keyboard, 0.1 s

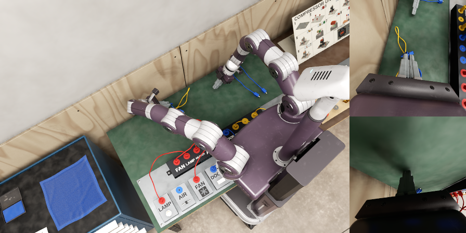R 57 1537 833, -51 82 -27, 47 0 -88, 0. L -208 1420 677, 58 73 36, 53 -1 -85, 3. Base. Camera 1554, -11 91 39, 99 12 0

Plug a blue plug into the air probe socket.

R> z3 L> a2 r3 s1 x3
